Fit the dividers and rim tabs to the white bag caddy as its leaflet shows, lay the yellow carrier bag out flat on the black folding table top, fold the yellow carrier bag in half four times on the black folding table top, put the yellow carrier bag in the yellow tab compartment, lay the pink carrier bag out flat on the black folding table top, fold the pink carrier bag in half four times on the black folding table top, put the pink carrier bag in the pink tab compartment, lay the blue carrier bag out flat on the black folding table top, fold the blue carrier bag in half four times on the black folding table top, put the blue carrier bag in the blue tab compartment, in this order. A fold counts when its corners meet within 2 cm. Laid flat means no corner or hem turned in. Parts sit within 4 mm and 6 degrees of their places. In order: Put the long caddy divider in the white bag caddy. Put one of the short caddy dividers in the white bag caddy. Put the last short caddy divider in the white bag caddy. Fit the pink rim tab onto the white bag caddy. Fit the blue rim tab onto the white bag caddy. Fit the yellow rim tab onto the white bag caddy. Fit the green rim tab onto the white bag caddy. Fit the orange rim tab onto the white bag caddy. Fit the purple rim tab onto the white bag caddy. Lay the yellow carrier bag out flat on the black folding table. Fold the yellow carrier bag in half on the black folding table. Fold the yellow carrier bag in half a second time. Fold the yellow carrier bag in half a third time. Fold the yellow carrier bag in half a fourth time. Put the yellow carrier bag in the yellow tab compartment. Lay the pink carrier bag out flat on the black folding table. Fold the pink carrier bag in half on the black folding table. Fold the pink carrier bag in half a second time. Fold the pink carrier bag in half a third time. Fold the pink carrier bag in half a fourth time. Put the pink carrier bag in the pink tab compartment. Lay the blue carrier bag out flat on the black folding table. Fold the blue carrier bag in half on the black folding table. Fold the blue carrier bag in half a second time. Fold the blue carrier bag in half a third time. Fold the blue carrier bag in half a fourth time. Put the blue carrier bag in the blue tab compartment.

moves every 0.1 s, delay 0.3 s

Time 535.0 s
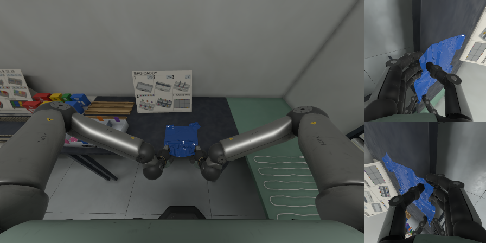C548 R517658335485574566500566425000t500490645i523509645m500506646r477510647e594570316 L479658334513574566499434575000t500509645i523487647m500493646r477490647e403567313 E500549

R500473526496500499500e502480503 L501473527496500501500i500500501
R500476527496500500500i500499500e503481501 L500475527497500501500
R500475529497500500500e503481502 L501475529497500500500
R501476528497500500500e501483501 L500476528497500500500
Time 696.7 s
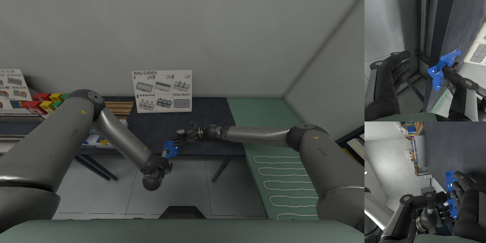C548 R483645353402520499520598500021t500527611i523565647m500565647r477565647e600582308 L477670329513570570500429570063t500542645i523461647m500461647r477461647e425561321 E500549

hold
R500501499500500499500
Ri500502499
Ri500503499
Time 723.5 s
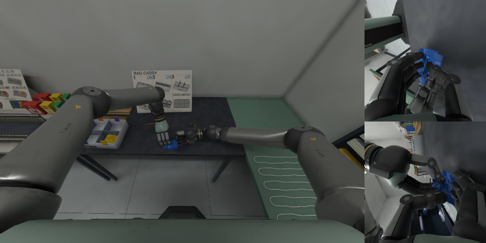C548 R483647352402521499521598500019t500527611i523564648m500563647r477563647e599584307 L475658350522587456506544590000t500509645i523489647m500491646r477490646e429559321 E500549

R507497499 L500502498504502501500e499496500
R509498499 L500502498504502501500
R509499499 L500501498505502501500
R508499499 L500501498505502502500
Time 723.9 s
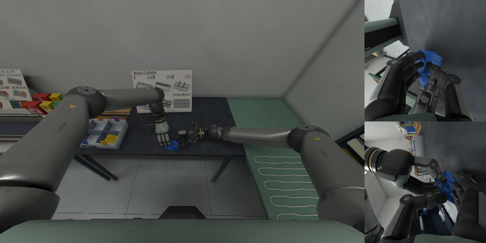C548 R485646352402521499521598500021t500527611i523566647m500566647r477565647e601583307 L476659349521589459510539591000t500509645i523489647m500491646r477490646e425559321 E500549

R507499499 L500501497506502503500
R507499499 L500501497508502504500
R506499499 L500501498508502505500
R505499499 L501501498508502505500
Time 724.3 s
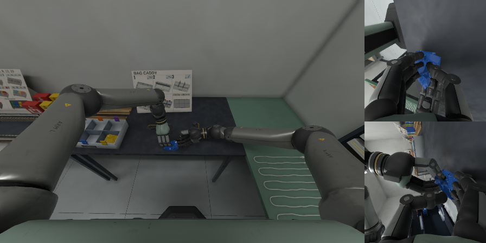C548 R489645352402521499521598500021t500527611i523566647m500566647r477565647e603582305 L476660349517592465512533594000t500509645i523489647m500491646r477490646e423557321 E500549

R504499499 L501500498507502504500
hold
hold
hold
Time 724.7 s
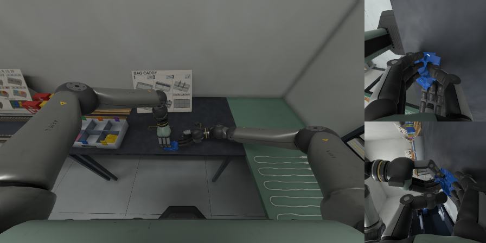C548 R491645352402521499521598500021t500527611i523566647m500566647r477565647e605582305 L476661348511596474512525596000t500509645i523489647m500491646r477490646e422555320 E500549

hold
R506498498
R512496498
R511494497
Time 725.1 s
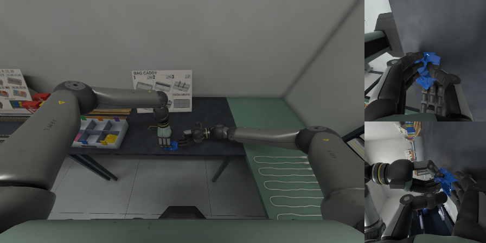C548 R492645352402521499521598500021t500527611i523566647m500566647r477565647e605581304 L476661348508597478513521597000t500509645i523489647m500491646r477490646e421554320 E500549

R506492496
R502487494
R498483491
R495485490
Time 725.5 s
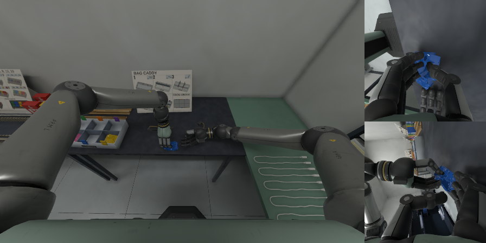C548 R496644352402521499521598500021t500527611i523566647m500566647r477565647e608580303 L476661348508597478513521597000t500509645i523489647m500491646r477490646e421554320 E500549

R493490491
R487496492
R483499494
R482500495
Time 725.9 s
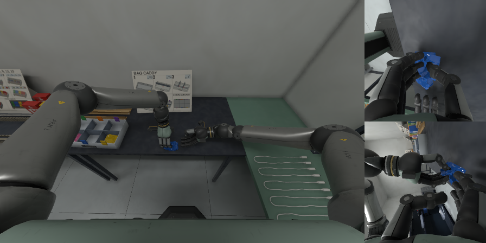C548 R495638348402521499521598500021t500527611i523566647m500566647r477565647e612576302 L476661348508597478513521597000t500509645i523489647m500491646r477490646e421554320 E500549

R486501496
R491504498
R495506501
R498508502
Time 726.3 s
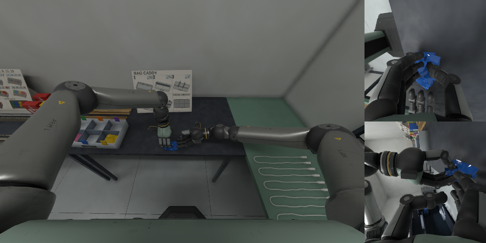C548 R489638346402521499521598500021t500527611i523566647m500566647r477565647e610577303 L476661348508597478513521597000t500509645i523489647m500491646r477490646e421554320 E500549

R499509502
R498509502
R498507502
R499506502
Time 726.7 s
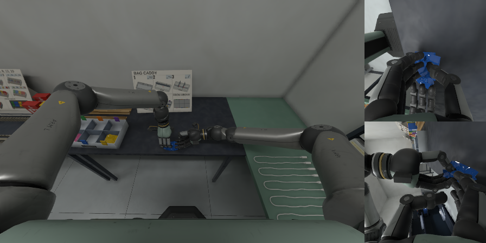C548 R487641347402521499521598500021t500527611i523566647m500566647r477565647e607579304 L476661348508597478513521597000t500509645i523489647m500491646r477490646e421554320 E500549

R500506502
R499505501
R499505500
R500505500
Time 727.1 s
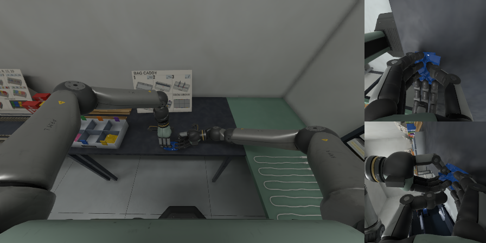C548 R486644348402521499521598500021t500527611i523566647m500566647r477565647e605582305 L476661348508597478513521597000t500509645i523489647m500491646r477490646e421554320 E500549

R500504500
hold
R500501499
hold
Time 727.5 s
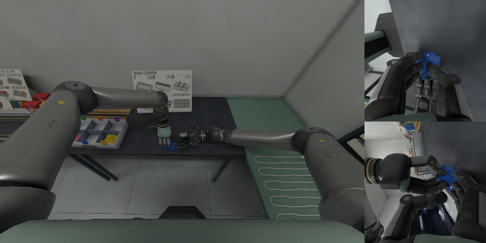C548 R486647349402521499521598500020t500527611i523566647m500564647r477564647e603583305 L476661348508597478513521597000t500509645i523489647m500491646r477490646e421554320 E500549

hold
L500500499503500501500t500506500i500499500m500496500r500497500
L500501500506500501500t500511500i500496500m500492500r500494500
L500501500508500501500t500516500i500492500m500487500r500491500
L500500501508500501500t500521500i500489500m500487500r500489500
L500500501509500501500t500523500i500489500m500485500r500489500
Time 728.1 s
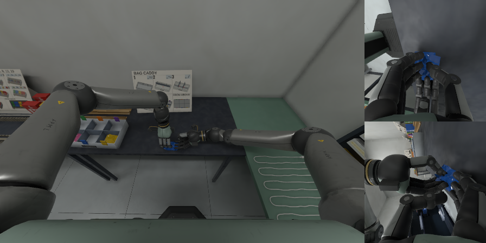C548 R486647349402521499521598500019t500527611i523565647m500564647r477563647e603584305 L476661348507598480513519597001t500509645i523489647m500491646r477490646e421554320 E500549

L500500501509500500500t500520499m500488500
L500499502509500500500t500515499m500494500
L500498501509500500500t500502500m500500501
L500497501510500500500t500493501
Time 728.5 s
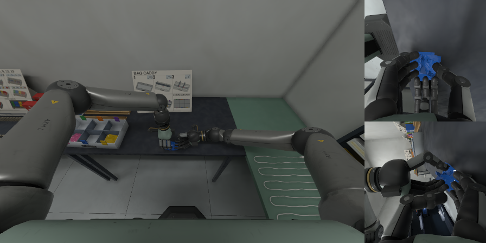C548 R486647349402521499521598500019t500527611i523565647m500564647r477563647e603584305 L476662349505600492513508599030t500525644i523479647m500478646r477479646e418553320 E500549

L500497501510500500500t500490502m500503501
L500498500509500500500m500503500
L500498500509500501500
L500498500509500501500t500498500
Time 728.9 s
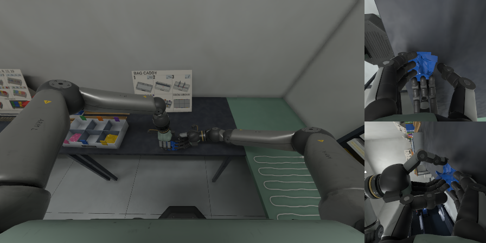C548 R486647349402521499521598500019t500527611i523565647m500564647r477563647e603584305 L477661351505600508513492599043t500533644i523475647m500473647r477475646e414552319 E500549

L500498499509499501500
L500499499
hold
hold
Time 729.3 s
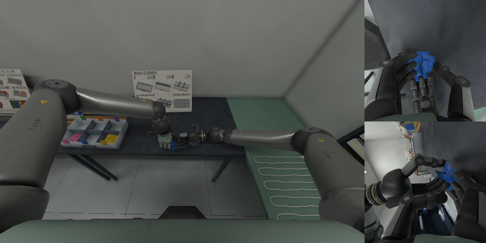C548 R486647349402521499521598500019t500527611i523565647m500564647r477563647e603584305 L477660351504598521513479597036t500528645i523475647m500475647r477475646e413552318 E500549

hold
hold
Lm500500499
hold
L500500500m500499500
Lr500499501
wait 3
L499496499501500500500
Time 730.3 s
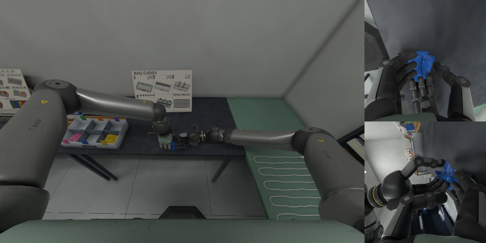C548 R486647349402521499521598500019t500527611i523565647m500564647r477563647e603584305 L477660351503597523512476596035t500527645i523475647m500475646r477475646e413552318 E500549

L499493498502500500500
L499492498
L500492499501500500500r500501499
L500493501501499500500
L499495504502499500500
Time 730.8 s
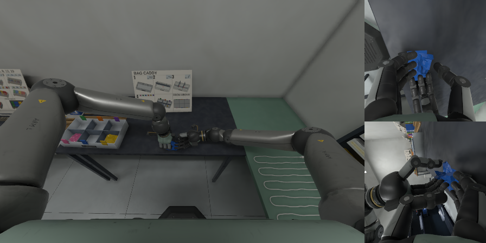C548 R486647349402521499521598500019t500527611i523565647m500564647r477563647e603584305 L477658351503597525513475596036t500527645i523475647m500474647r477474647e412551318 E500549

L499497505
L499498506501499500500
L500499506
L500501505500498500500
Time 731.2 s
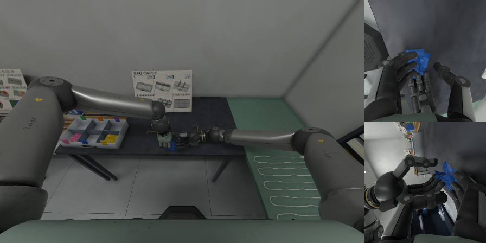C548 R486647349402521499521598500019t500527611i523565647m500564647r477563647e603584305 L476656352503596527512473596036t500527645i523475647m500474647r477475646e411550318 E500549

L500503505
L500503505
L500505504499500500500
L500506503
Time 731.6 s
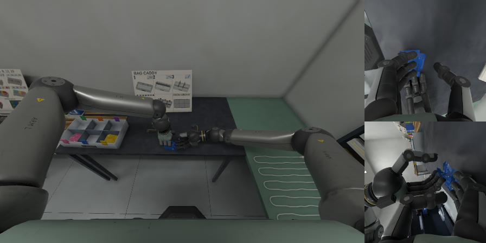C548 R486647349402521499521598500019t500527611i523565647m500564647r477563647e603584305 L476656355502596527509473596036t500527645i523475647m500474647r477475646e412550318 E500549

L500505503499500500500e505501502
L500504501499500500500
L500504501499500500500
L500504500499500500500
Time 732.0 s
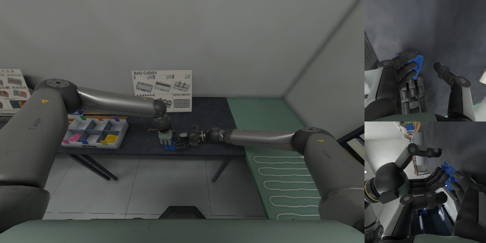C548 R486647349402521499521598500019t500527611i523565647m500564647r477563647e603584305 L476658357502596526509474596036t500527645i523475647m500474647r477474646e413551318 E500549

hold
L499501499r500500501
hold
Lr500499501
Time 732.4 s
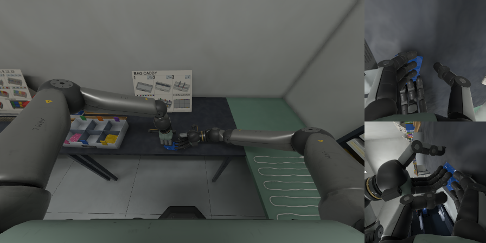C548 R486647349402521499521598500019t500527611i523565647m500564647r477563647e603584305 L477661358502597524509476596035t500527645i523475647m500475646r477475646e415552319 E500549

R500500499
R500496499
R501492499 Lm500499501r500498501
R503490500
R505491500 L499499499
R510492499 L499492499
R516493499 L500486500500499500500r500498501
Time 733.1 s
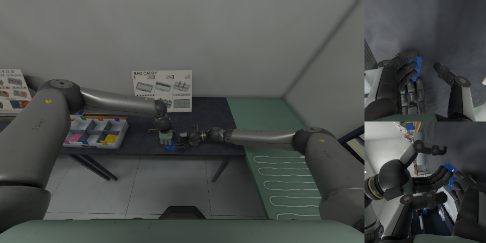C548 R487646349402521499521598500020t500527611i523566647m500565647r477565647e604583305 L477661358502597524509476597035t500527645i523475647m500475646r477476646e415552319 E500549

R520493500 L500486499500496500500r500499500
R521493500 L500490498500492500500r500500499
R520493500 L500493498499487500500r500501499
R518493500 L501495498499484500500
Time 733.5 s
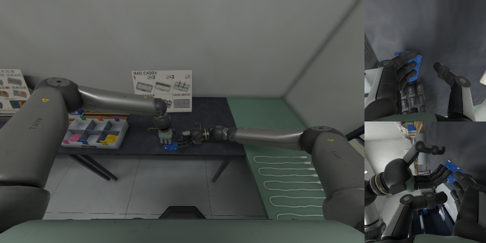C548 R491643349402521499521598500021t500527611i523566647m500566647r477565647e608580303 L477657358502597524509476597036t500527645i523475647m500474647r477474647e414550318 E500549

R517493500e508491497 L500497497499483500500
R518493500 L500497496499483500500
R517492500 L500497495499483500500
R517493499 L500498495499483499500
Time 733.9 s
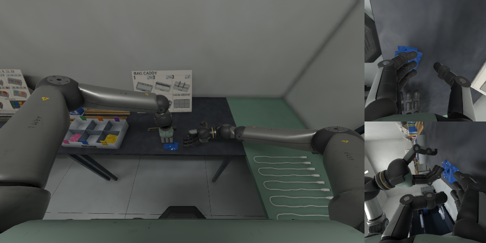C548 R499640349402521499521598500021t500527611i523566647m500566647r477565647e613577300 L477655357499597523494477597036t500527645i523475647m500474647r477474647e416550319 E500549

R510496499 L501498494499483499500
L501499493498483500500e511500503
L501499493498483500500e512496503
R499499499e498500502 L500499494499484500500e511493502
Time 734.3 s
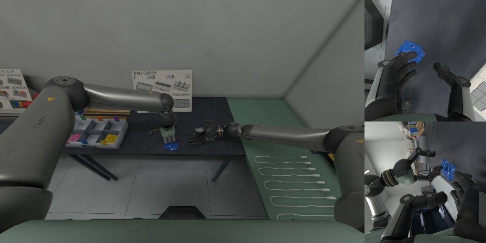C548 R508636350402521499521598500021t500527611i523566647m500566647r477565647e618573298 L477653356493598520466479592036t500527645i523475647m500474647r477474647e419551320 E500549

Re498502501 L499499495500490500500e508495500
hold
hold
hold
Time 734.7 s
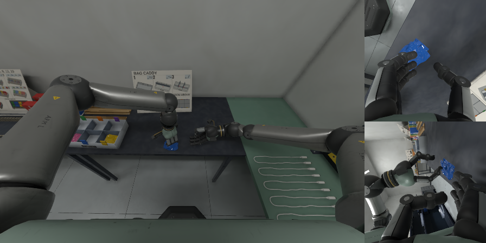C548 R509636350402521499521598500021t500527611i523566647m500566647r477565647e618572298 L477653353490598516446481582036t500527645i523475647m500474647r477474647e423549321 E500549

L496502500500502500500
L492505501500504500500
L492506501500505500500
L493507502500505500500
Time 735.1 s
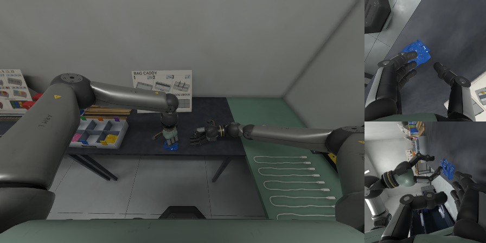C548 R509637350402521499521598500021t500527611i523566647m500566647r477565647e618573297 L477653353489598516441481579036t500527645i523475647m500474647r477474647e423549321 E500549

L496508503
L497508503500502500500
L498508502
L499507501
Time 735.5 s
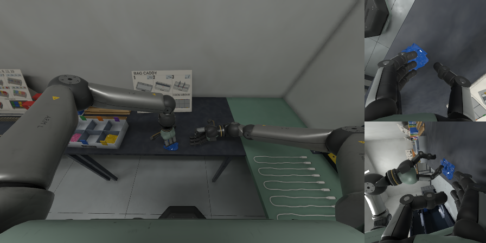C548 R509637350402521499521598500021t500527611i523566647m500566647r477565647e618573297 L475656353489598516446481582036t500527645i523475647m500474647r477474647e421550321 E500549

L499506500
L499505500
hold
hold
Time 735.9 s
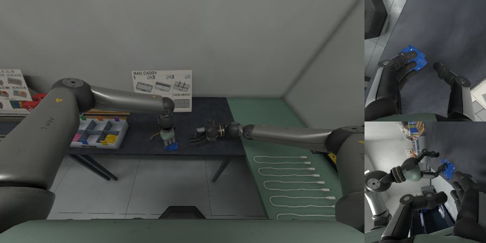C548 R509637350402521499521598500021t500527611i523566647m500566647r477565647e618573297 L474659355489598516448481583036t500527645i523475647m500474647r477474647e422552321 E500549

Lm500499500
hold
hold
hold
Lr500499501
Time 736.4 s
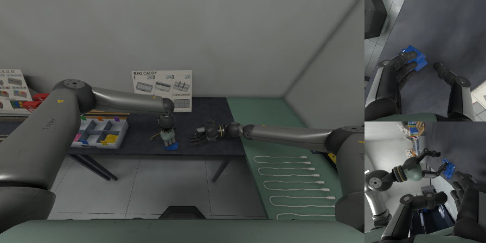C548 R509637350402521499521598500021t500527611i523566647m500566647r477565647e618573298 L474661355490598516448481584034t500527645i523475647m500475646r477475646e422553321 E500549

L499500499m500498501
L499500499500501500500
L500500499500504500500
L501499500500508500500r500499500
L502499500501513500500
L504500501501517500500r500498500
L505500501500519500500r500499500
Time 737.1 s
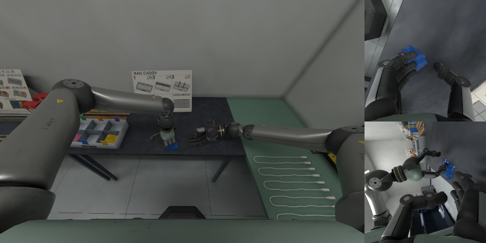C548 R509637350402521499521598500021t500527611i523566647m500566647r477565647e618573297 L474661355491598516452481586035t500527645i523475647m500475646r477475647e421553321 E500549

L505500500500519500500
L504500500500519500500
L505500500500519499500
L505501499500519499500
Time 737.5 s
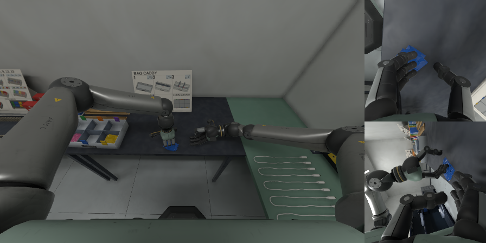C548 R509636350402521499521598500021t500527611i523566647m500566647r477565647e618573298 L476660356494598518472481594035t500527645i523475647m500474647r477474647e421551321 E500549

L505500499500519500500
L505500498500518500500
L506500498501518500500
L506500498501519500500
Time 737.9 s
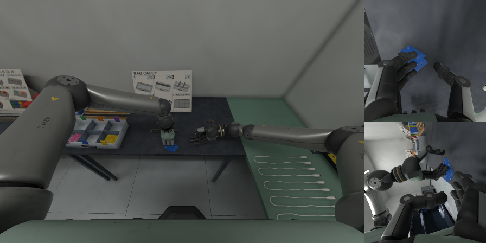C548 R509636350402521499521598500021t500527611i523566647m500566647r477565647e618573297 L479661357500598519501481598035t500527645i523475647m500475646r477475647e419550320 E500549

L506500497500519500500
L505500497500518499500
L506500496500519499500
L506500496500519500500
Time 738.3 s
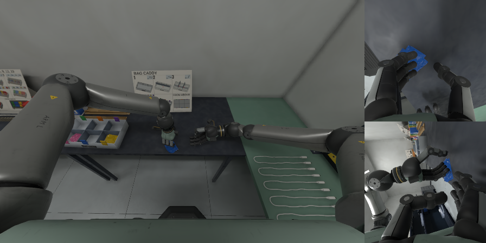C548 R509637350402521499521598500021t500527611i523566647m500566647r477565647e618573297 L482661356506598518532481593035t500527645i523475647m500475646r477475646e419549320 E500549

L506501496500518500500m500499501
L506500495500518500500
L506500495500518499500
L504501495500515499500
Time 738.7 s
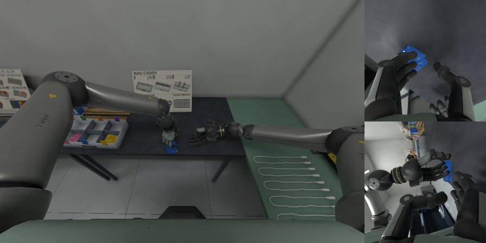C548 R509637350402521499521598500021t500527611i523566647m500566647r477565647e618573297 L485661355511598515557481580035t500527645i523475647m500475646r477475647e420547320 E500549

L502500496500510500500
L501500497500505500500
hold
Lm500498500
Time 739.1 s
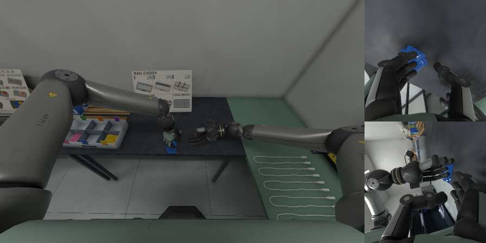C548 R509637350402521499521598500021t500527611i523566647m500566647r477565647e618573298 L487661353514598512575481564035t500527645i523475647m500475647r477474647e420546320 E500549

hold
R500499499500501500500t500487515i500473500m500473500r500473500 L500499499t500501500i500498500m500496500r500498500
R504498500497506497500t500450533i500477500m500477500r500477500 L500490499t500505500i500495500m500492500r500495500
R508497501493512494500t500430532i500485499m500485499r500485499 L499481499501499499500t500508500i500491500m500488500r500491500
R511495502492515493500t500438522i500498499m500498499r500498499 L498481498502494498500t500511500i500489500m500489500r500489500
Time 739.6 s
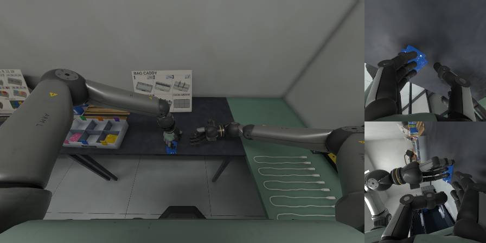C548 R509637350402521499521598500021t500527611i523565647m500565647r477565647e618573297 L488661353515598511577481561035t500527645i523475647m500475646r477474647e421546320 E500549

R511495502492515493500t500461508 L498488495502488496500t500512500i500488500m500490500r500489500
R510496503492515492500t500478501 L497492493502485495500t500513500i500488500m500490500r500488500
R509496504491515492500 L495494491502484494500t500511500i500491500r500491500
R509496503491515493500 L494494488503483494500t500507500i500494500
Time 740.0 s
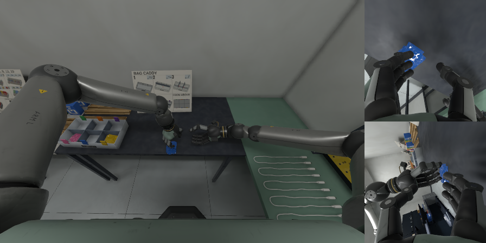C548 R512636351405528512527596489052t500475644i523545647m500545647r477545647e623570293 L487655352515598513574480564051t500533645i523467647m500465647r477467647e418542319 E500549

R509496502492514493500 L493494485503483495500
R510496502492514492500 L493495483502484495500
R510496503492515493500 L494496483502484494500e487503495
R510496504492515493500e501489501 L494496482503483494500e488502495
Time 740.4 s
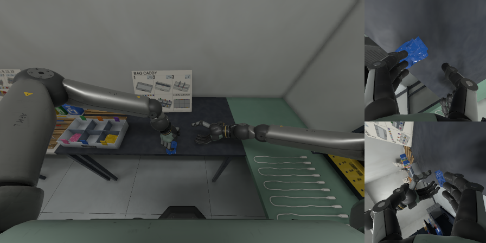C548 R517635353413541528532590469074t500455645i523546647m500546647r477546647e628566287 L486652349519596521554472579072t500545645i523456647m500456647r477456647e410544317 E500549

R509496504492515492500 L494496482503484495500
R509495503492515492500 L494498483502484495500
R509496503492515493500 L495499483503484495500
R509496504491515493500 L497499484504485495500
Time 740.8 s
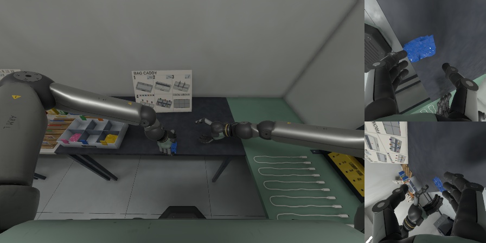C548 R522633356426554540533581451075t500453645i523546647m500546647r477546647e631561286 L484650342521593530530465589074t500547645i523455647m500455647r477455647e404544314 E500549

R509496504491515492500 L499501485506487496500
R509496504492514492500 L499506487509492498500
R509496504492514493500 L499511487513497500500
R508496504491515493500 L500517487515499502500e521525509
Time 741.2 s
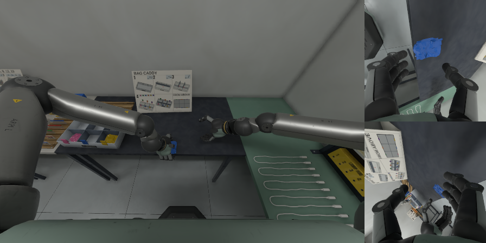C548 R527632358445569548527569433075t500453645i523546647m500546647r477546647e630557288 L482649335519589541503458591074t500547645i523455647m500455647r477455647e402547314 E500549

R509496504491515492500 L500522487515499502500e526531507
R509496504492515492500 L500526489515499501500
R509496504492515492500 L500526489514499501500
R509495505491515492500e473483525 L500515493509500501500
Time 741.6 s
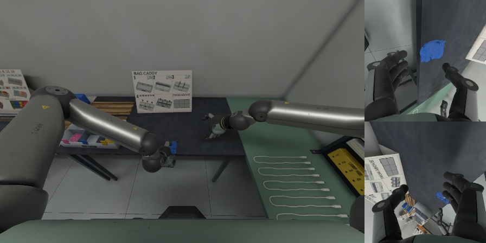C548 R531632360461578549519559421075t500453645i523546647m500546647r477546647e625552295 L482655330517581556499444583074t500547645i523455647m500455647r477455647e408556317 E500549

R508496504492514493500e473484522 L500504496e509502501
R505497502495509495500 L500499499501500500500e501501500
Le500501500
hold
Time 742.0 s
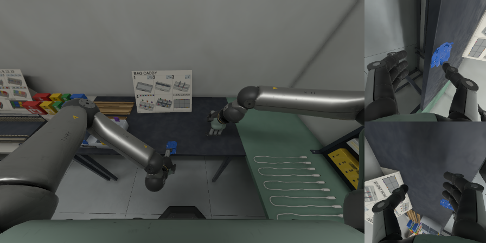C548 R537630362484588544504545411075t500453645i523546647m500546647r477546647e615546304 L482664327515570570499429571074t500547645i523455647m500455647r477455647e418568318 E500549

hold
hold
hold
L500500508
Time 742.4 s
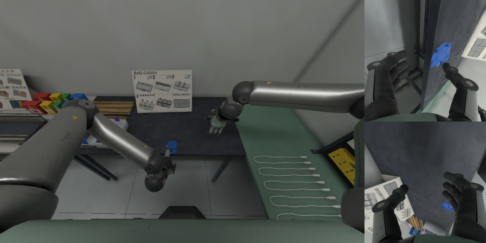C548 R538629363489590542501542409075t500453645i523546647m500546647r477546647e611542307 L482664327515570570499429570074t500547645i523455647m500455647r477455647e418568318 E500549

L501502516500499501500
L503505517
L502509515
L501510509
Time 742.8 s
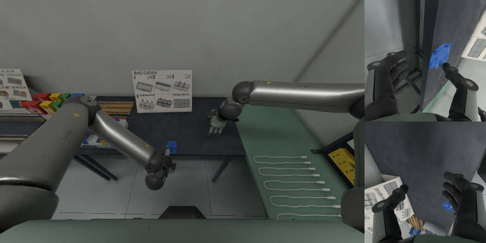C548 R538629363489590542501542409075t500453645i523546647m500546647r477546647e611542307 L482664328515570570499429570074t500547645i523455647m500455647r477455647e420565319 E500549

L500512502
L500512500
L500509499
L499505499
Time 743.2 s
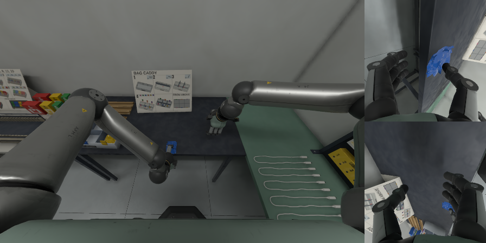C548 R537629363489590542501542409075t500453645i523546647m500546647r477546647e611542307 L483668335513570571499429570074t500547645i523455647m500455647r477455647e427560321 E500549

hold
Lt500496500
Lt500495500
Lt500494500
